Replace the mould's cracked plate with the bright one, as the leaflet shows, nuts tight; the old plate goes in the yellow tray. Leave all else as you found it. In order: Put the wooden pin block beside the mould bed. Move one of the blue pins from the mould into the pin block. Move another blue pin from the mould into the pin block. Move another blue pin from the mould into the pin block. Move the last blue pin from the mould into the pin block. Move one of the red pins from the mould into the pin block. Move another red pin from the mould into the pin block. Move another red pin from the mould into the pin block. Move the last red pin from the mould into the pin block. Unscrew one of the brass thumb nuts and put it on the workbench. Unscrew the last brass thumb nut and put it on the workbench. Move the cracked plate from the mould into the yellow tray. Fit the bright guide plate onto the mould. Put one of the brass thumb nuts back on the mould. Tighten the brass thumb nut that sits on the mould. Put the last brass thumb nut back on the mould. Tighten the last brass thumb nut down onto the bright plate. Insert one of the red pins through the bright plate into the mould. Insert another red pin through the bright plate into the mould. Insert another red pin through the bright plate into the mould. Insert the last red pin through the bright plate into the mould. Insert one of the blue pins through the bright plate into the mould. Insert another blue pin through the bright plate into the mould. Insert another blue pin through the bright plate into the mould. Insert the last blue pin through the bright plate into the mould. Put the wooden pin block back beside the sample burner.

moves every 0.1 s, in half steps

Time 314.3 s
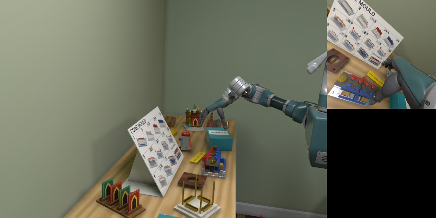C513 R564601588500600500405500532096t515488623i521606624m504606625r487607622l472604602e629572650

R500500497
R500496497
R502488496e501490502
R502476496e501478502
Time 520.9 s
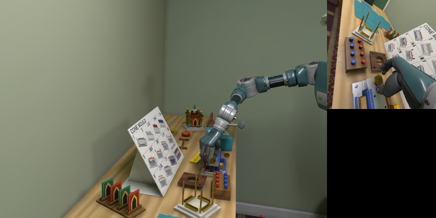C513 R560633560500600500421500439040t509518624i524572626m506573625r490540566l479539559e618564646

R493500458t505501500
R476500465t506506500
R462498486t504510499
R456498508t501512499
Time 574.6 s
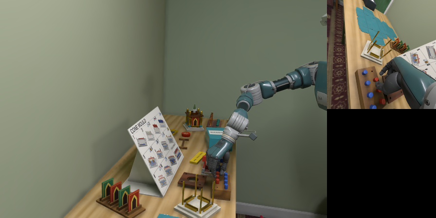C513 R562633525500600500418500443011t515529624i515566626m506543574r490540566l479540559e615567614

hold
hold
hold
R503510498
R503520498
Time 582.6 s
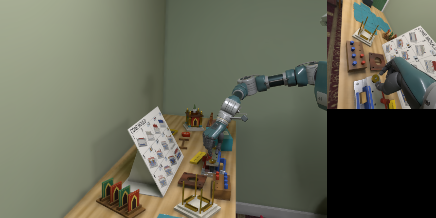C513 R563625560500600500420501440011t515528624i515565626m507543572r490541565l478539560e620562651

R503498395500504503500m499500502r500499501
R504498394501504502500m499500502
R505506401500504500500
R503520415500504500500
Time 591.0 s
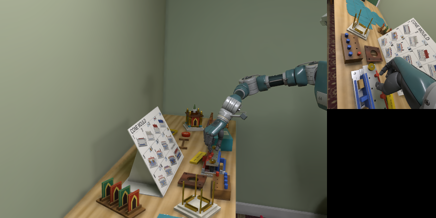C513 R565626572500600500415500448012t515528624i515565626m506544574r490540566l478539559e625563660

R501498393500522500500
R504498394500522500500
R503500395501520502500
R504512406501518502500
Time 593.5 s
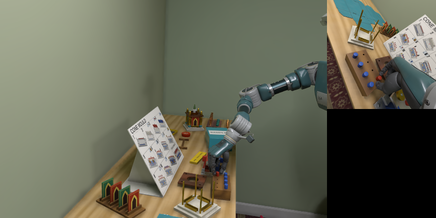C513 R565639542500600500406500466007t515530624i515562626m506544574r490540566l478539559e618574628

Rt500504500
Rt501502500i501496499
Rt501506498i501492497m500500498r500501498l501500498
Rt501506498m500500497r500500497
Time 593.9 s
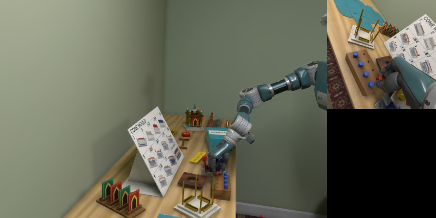C513 R565639542500600500406500466003t515533624i516558625m506544574r490540565l479539559e618574627

R502496499t500508498i501493498m500500497r500500497l501500497
R502484499m500500497r500500497
R502466499m500500497r500500497l500500498
R502438499t501507498m500500497r500500497l500500498
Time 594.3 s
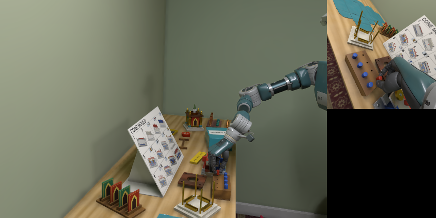C513 R565636542500600500406500466002t515534624i516558625m507544570r490540561l479539556e618573628

R502418503
R504412525502496499500m500500497r500501498l500501498
R506422551502492499500e498464560
R505448579500488500500
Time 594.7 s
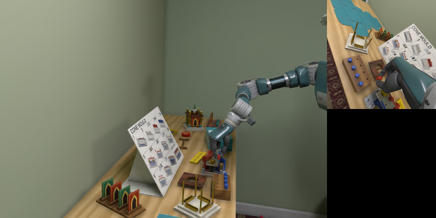C513 R565619547500600500407500464003t515534624i516558625m507544566r490541559l479540553e616564636

R507478598500484500500m500500498r499501499l500501499
R507494605500482500500
R507498605500482500500
R506498604502482499500
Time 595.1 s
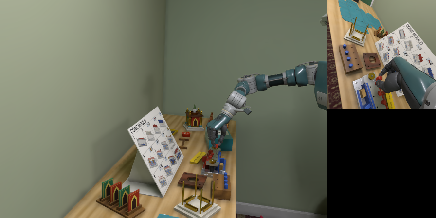C513 R566617569499600500412499453003t515534624i516558625m507544565r490541558l478541553e622561657

R506500604502482499500
R508500602499482498500
R508500600499484498500
R505506582500486500500
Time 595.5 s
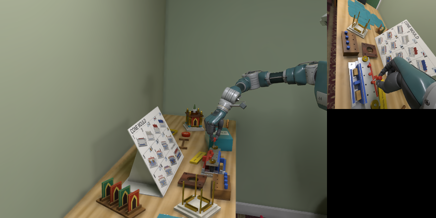C513 R567617591500600500418500442003t515534624i516558625m507544564r490541558l478541552e632557674

R504514558500490500500
R503520528
R503520508502498499500
R503516498
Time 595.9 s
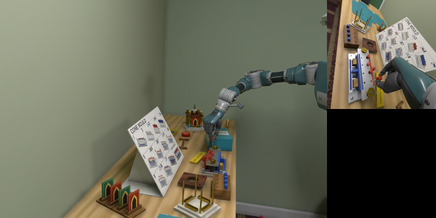C513 R567620599500600500421500438003t515534624i516558625m507544564r490541558l478541552e636557678

R502510496
hold
hold
hold
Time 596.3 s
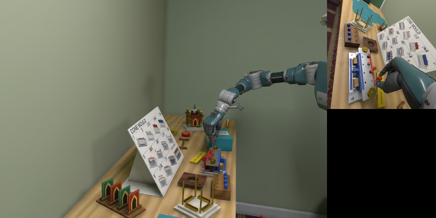C513 R567621598500600500421500438003t515534624i516558625m507544564r490541558l478541552e636558678

R503508498
R505514496
R502514496
R500508497
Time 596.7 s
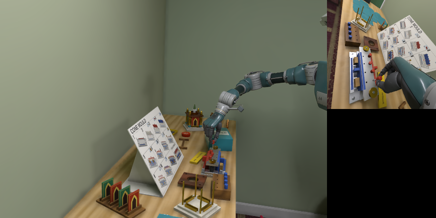C513 R567624598500600500421500438003t515534624i516558625m507544564r490541558l478541552e636559678

R500504497
hold
hold
R502498499
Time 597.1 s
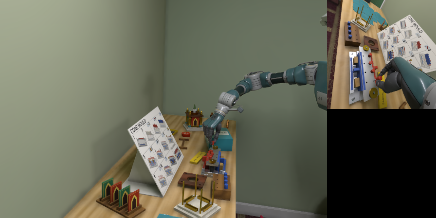C513 R567624598500600500421500438003t515534624i516558625m507544564r490541558l478541552e636559677

hold
hold
hold
R500498497
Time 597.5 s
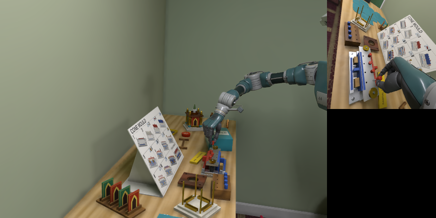C513 R567624598500600500421500438003t515534624i516558625m507544564r490541558l478541552e636559677

hold
hold
hold
R502500499
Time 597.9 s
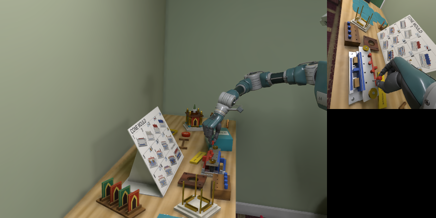C513 R567624598500600500421500438003t515534624i516558625m507544564r490541558l478541552e636559677

R500504500
R499508498
R500510497
R503512498
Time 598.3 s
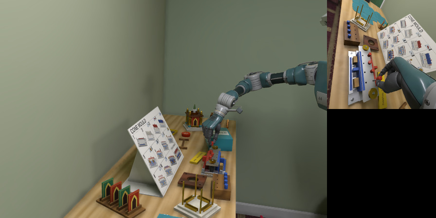C513 R566626598500600500421500438003t515534624i516558625m507544564r490541558l478541552e636560677

R504512499
R503512498
R503510498
R503510498
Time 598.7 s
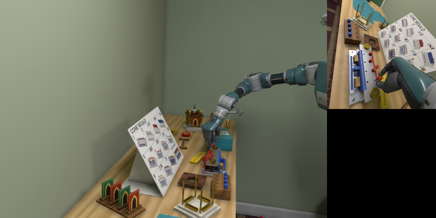C513 R567628598500600500421500438003t515534624i516558625m507544564r490541558l478541552e636561677

R502510499
R503510498
R503512498
R503512498
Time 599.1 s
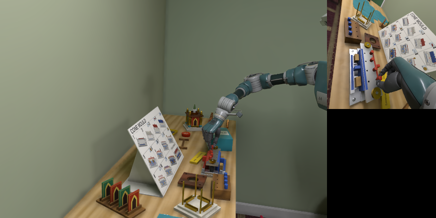C513 R567631598500600500421500438003t515534624i516558625m507544564r490541558l478541552e636562676

R503512498t501506499i501494499r500501499
R502508499t500502499i500498499r500501500
R502504499t500499500i500501500r500499500
Rt500499500r500499500
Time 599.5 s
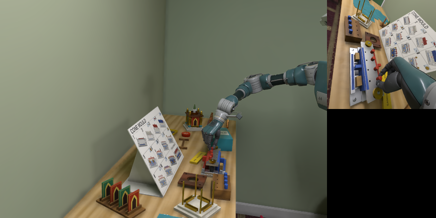C513 R567633598500600500421500438004t515533624i516559626m507544564r490542558l478541552e636563676

Rt500498500i500502500
Rt500498500i499502500
Rt500496500i499505500m500500501r500500501l500500501
Rt500497500m500499505r500500503l501498503
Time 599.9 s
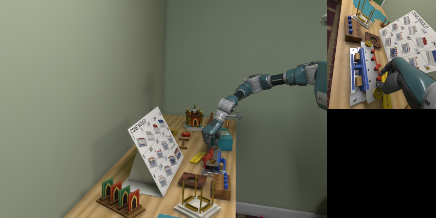C513 R567633598500600500421500438008t514530624i515562626m507544565r490541558l478541553e636563676

Rm500500504
Rm500500503l501498503
Rm500500502r500500502l500499503
Rt501499500l500500502
Rm499500502r500500502l500500502
Rm499500502r500500502
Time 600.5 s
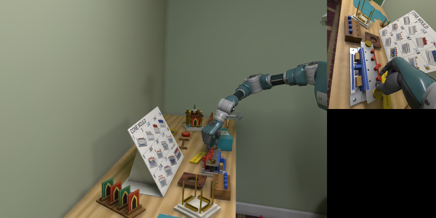C513 R567633598500600500421500438011t515529624i515565626m506543571r490541563l478538558e636563676

Rm500500502r500500502l501500502
Rm500500502r500500502
Rt500499501m500500502r500500502
Rm500500502
Rt499499501
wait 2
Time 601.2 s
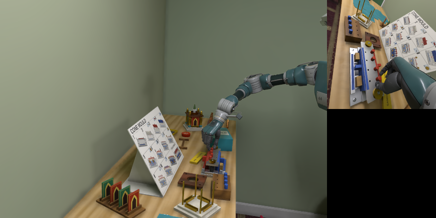C513 R567633598500600500421500438010t515529625i515565626m507543574r490541566l479539560e636563676

hold
Rt499498500
Rt499498499
hold
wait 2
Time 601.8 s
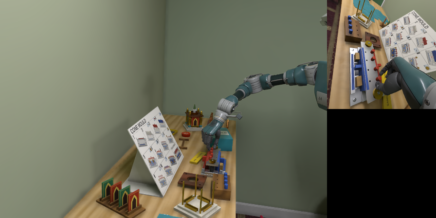C513 R567633598500600500421500438011t515528624i515565626m507543574r490541566l479539560e636563676

hold
hold
hold
Rt499498501
hold
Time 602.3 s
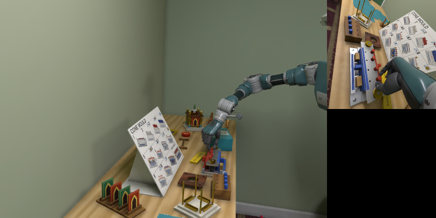C513 R567633598500600500421500438011t515528624i515565626m507543574r490541566l479539560e636563676

R502494499
R503480500
R503466488
R504462459t499500500
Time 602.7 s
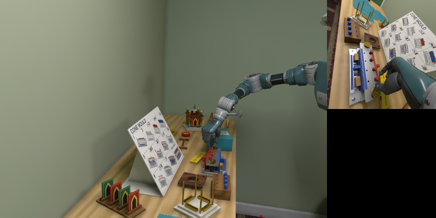C513 R567629598500600500421500438012t515527625i515565626m507543574r490541566l479539560e636561676

R504470426500502500500t500501500
R503482405
R504494394501502502500
R505498391501502502500
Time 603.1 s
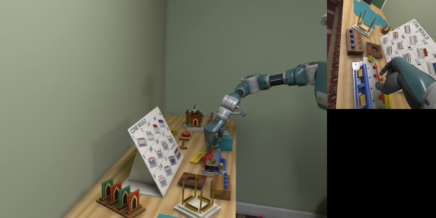C513 R567625580500600500421500439011t514528625i515565626m507543574r490541566l479539560e628563666

R505500391500502500500
R505498391500502500500
R505498391500504500500
R505498391
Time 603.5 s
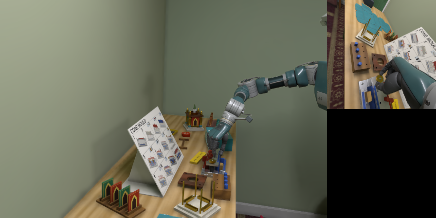C513 R567625558501600500419501441011t514528625i515565626m507543574r490541566l479539560e620566648

R505500391
R505498391500502503500
R506498392
R504498394498502501500
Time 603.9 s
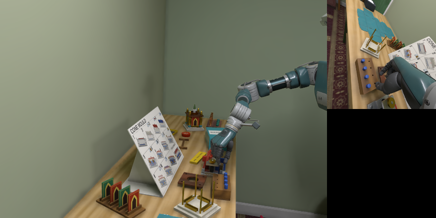C513 R568625535500600500419500442011t514528625i515565626m507543574r490541566l479539560e616568628

R504504396500504500500
R503518409
R505530431
R503536465
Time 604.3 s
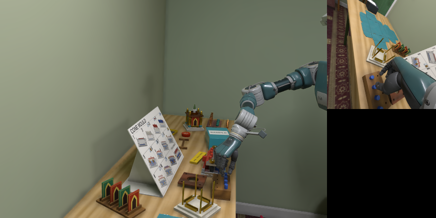C513 R569629517501600501418501443011t514528625i515565626m507543574r490541566l479539560e616569609

R501528489
R501516502
hold
hold
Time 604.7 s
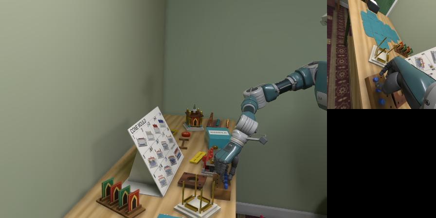C513 R568633515500600500418500443011t514528625i515565626m507543574r490541566l479539560e617571607

hold
hold
hold
hold
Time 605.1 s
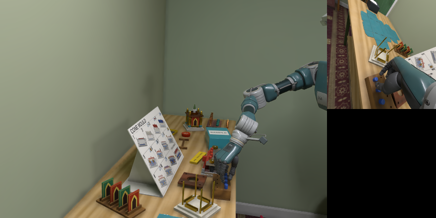C513 R568633515500600500417500443011t514528625i515565626m507543574r490541566l479539560e617571607

hold
hold
hold
hold
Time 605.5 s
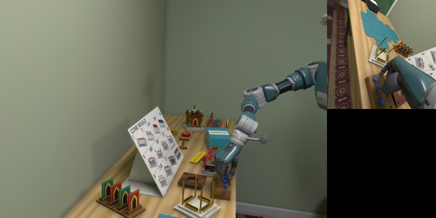C513 R568633515500600500418500443011t514528625i515565626m507543574r490541566l479539560e617571607

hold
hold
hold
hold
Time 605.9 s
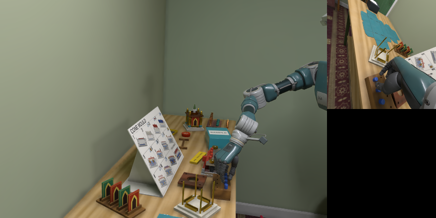C513 R568633515500600500418500443011t514528625i515565626m507543574r490541566l479539560e617571607

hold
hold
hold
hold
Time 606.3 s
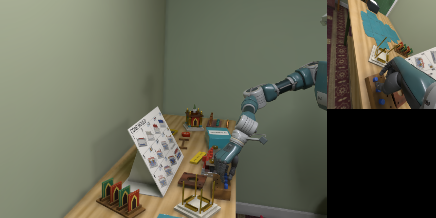C513 R568633515500600500418500443011t514528625i515565626m507543574r490541566l479539560e617571607

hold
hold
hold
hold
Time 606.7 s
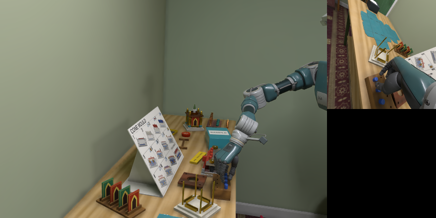C513 R568633515500600500418500443011t514528625i515565626m507543574r490541566l479539560e617571607

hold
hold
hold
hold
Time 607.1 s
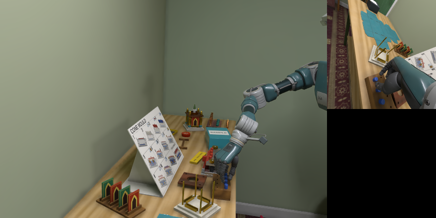C513 R568633515500600500418500443011t514528625i515565626m507543574r490541566l479539560e617571607

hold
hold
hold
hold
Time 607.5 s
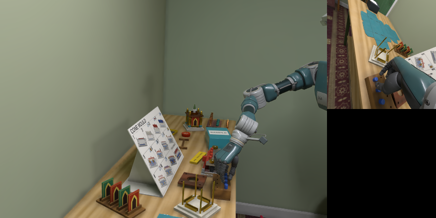C513 R568633515500600500418500443011t514528625i515565626m507543574r490541566l479539560e617571607

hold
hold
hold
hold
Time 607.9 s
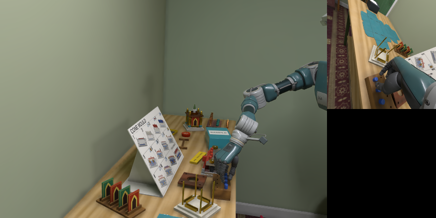C513 R568633515500600500418500443011t514528625i515565626m507543574r490541566l479539560e617571607

R502510499
R503522498
R503528498
R502526499t501504500i501496500
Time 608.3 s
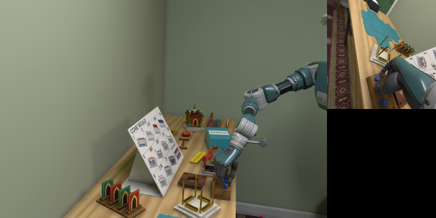C513 R569636515500600500418500443011t514528625i515565626m507543574r490541566l479539560e618572606

R503518500t501506500i501493500
R503512500t500506500
Rt500504499i500496499
Rt500508498i501492498m500500498r500500498l500501498
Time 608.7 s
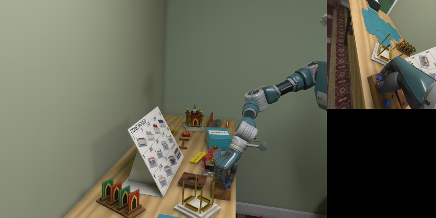C513 R569639515500600500417500444003t515533625i516560626m507543574r490541566l479539560e619573605

Rm500500497r500500497l500500497
Ri501492498m500500497r500500497l501500497
Rt501507498m500500497r500500497l501500497
Rt501506498i501494498m500500497r500500497
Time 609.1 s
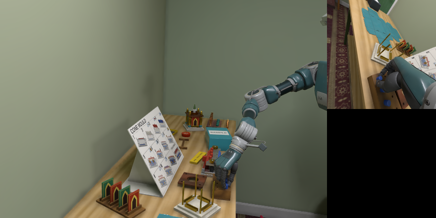C513 R569639515500600500417500443002t515534625i516558626m507543570r490541562l479539556e619573605

Rt501505499i501496499m500500497r500501498
Rt501504499i501497499l500501499
R503496500t500503499m500500501r500500501l500501500
R503482500i500497499l500500501
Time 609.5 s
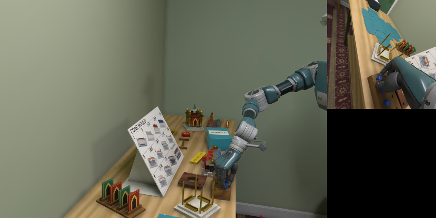C513 R569639515500600500417500443003t515533625i516559626m507543568r490541560l479540555e619573605

R501460502i500497499m500500502r500500502l500500502e493490508
R500432507t500506499i500495499
R501414517t501508498i501493498m500500499r500500499l500500499
R501418547i501492497m500500497r500500497l500501498
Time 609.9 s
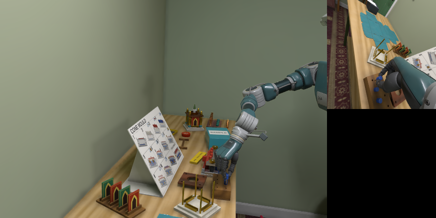C513 R568627516500600500418500443002t515534624i516559626m507543570r490541562l479540556e616568609

R501438580500498500500t501506499i501493498
R499468604500496500500t501505499i501495499
R501488613
R502500614502496499500t500505499m500500501r500500501e515502609
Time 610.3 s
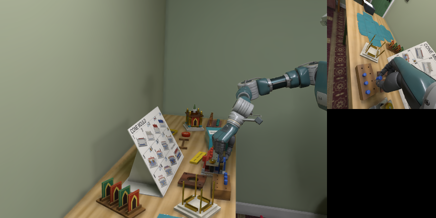C513 R568618536499600500418499442002t515534625i516559626m507543567r490541559l478541554e615564630

R502500614502494499500t500504499i501496499m500500502l501499501
R501500613t500503499i500496499r500500502
R500500611500496500500m500500502l500499502
R500504596i500497499m500500502r500500502
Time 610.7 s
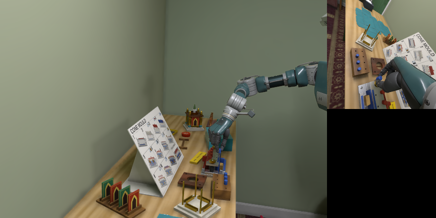C513 R568618560499600500420499439003t515533625i516559626m507543569r490541561l479540556e620563652

R502510574
R503518540500498497500t500503499m500500502r500500502l501500501
R503524513
R502520499
